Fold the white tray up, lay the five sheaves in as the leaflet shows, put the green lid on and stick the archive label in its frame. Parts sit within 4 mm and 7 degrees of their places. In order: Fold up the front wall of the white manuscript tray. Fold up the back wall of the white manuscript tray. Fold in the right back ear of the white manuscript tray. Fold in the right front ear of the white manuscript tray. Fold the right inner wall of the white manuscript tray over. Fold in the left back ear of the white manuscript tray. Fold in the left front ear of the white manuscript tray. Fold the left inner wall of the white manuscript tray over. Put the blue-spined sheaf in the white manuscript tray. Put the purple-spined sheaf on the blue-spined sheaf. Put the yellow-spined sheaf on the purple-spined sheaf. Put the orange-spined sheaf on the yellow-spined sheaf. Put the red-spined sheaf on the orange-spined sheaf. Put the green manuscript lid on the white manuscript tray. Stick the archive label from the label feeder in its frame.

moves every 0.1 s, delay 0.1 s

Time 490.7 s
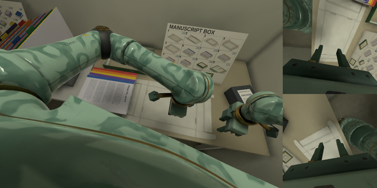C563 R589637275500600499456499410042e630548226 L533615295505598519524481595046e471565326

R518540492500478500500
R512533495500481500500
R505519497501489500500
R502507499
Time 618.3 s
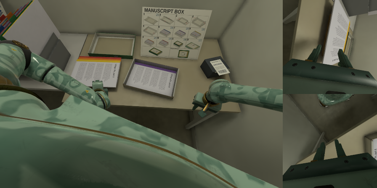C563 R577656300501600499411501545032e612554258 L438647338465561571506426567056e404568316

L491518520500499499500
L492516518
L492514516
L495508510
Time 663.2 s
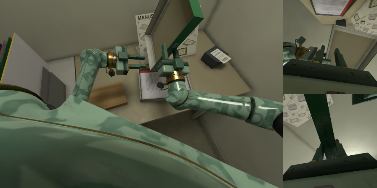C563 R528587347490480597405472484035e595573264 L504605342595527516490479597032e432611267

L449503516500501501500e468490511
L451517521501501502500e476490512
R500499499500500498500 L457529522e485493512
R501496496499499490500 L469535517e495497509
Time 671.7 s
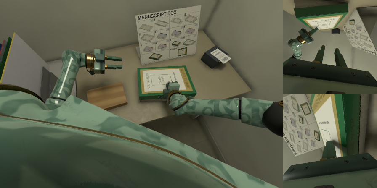C563 R539651338495558581502581442000e591573266 L476620354594530514492478597032e419606273

R501499484
R501497485
R501490489
R501484493
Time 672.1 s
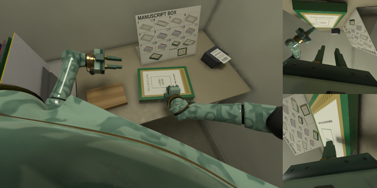C563 R539651332495558581502581442000e594574264 L476620354594530514492478597032e419606274

R500487497
hold
hold
hold
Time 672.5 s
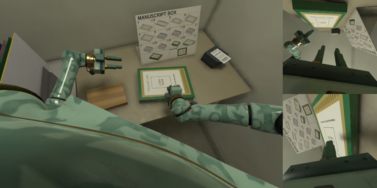C563 R539647330495558581502581442000e596572263 L476620354594530514492478597032e419606274

hold
R500510513
R499520525499500500500e479504511
R498522526e476505511
R498518520e480506507
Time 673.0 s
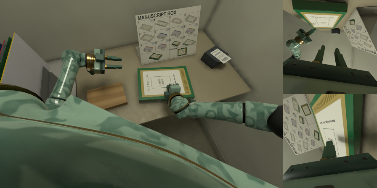C563 R539651336495559581502581441000e592574265 L476620354594530514492478597032e419606274

R500516509500500499500
R500512502
R500507499
hold
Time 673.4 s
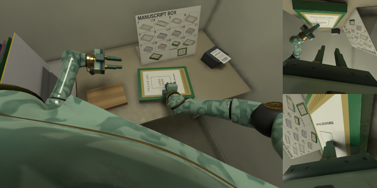C563 R539658341496559581503581442000e586577267 L476620354594530514492478597032e419606274

hold
R499502499
R499495500
R499487500
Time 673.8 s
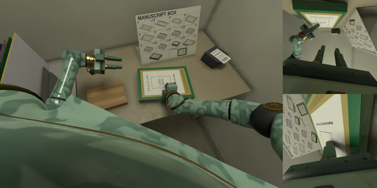C563 R539658341496558581503581442000e586577267 L476620354594530514492478597032e419606274

R500480500
R500480499
R501487500
R500495500
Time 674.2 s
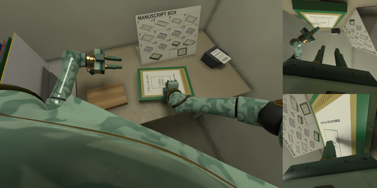C563 R539651341496559581503581441000e589573267 L476620354594530514492478597032e419606274

hold
hold
hold
B503498505
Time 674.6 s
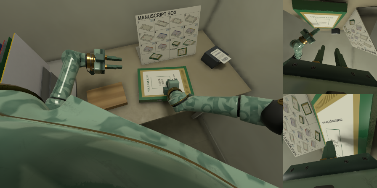C563 R539650341496559581503581441000e590572267 L476620354594530514492478597032e419606274

B508495514
B514492525
B519488534
B523485541
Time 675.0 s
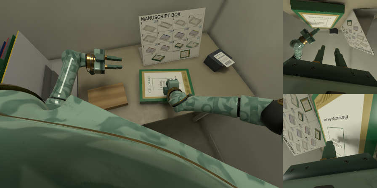C563 R539650341496559581503581441000e590572266 L476620354594530514492478597032e419606274

B527484547
B529483551
B530482553
B529483551
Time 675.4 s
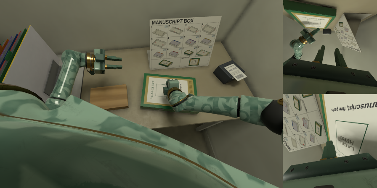C563 R539650341496559581503581441000e589572265 L476620354594530514492478597032e418606274

B528483549
B525485543
B521487537
B516490528
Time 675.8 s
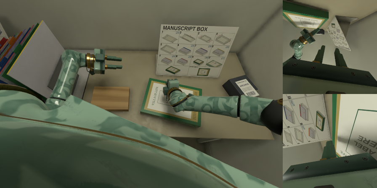C563 R539650341496559581503581441000e589572265 L476620354594530514492478597032e418606274

B510493518
B504497508
hold
hold
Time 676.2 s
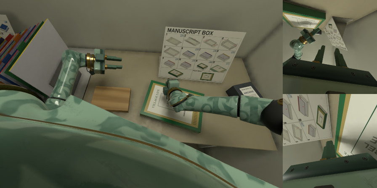C563 R539650341496559581503581441000e590572267 L476620354594530514492478597032e419606273

hold
hold
hold
hold
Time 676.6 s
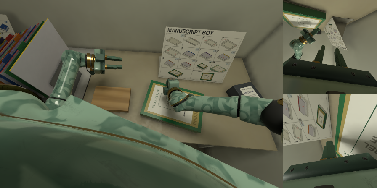C563 R539650341496559581503581441000e590572267 L476620354594530514492478597032e419606273

R509486493503505498500
R520473486506510495500
R533467479509514493500
R543466475510515492500e527504477
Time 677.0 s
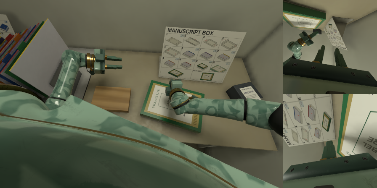C563 R544643337506554584502584445000e594572265 L476620354594530514492478597032e419606273

R550470473510516492500e529503473
R552474474510515493530e527504471
R556479472510515493500e526504467
R558483472510514493500e525503466
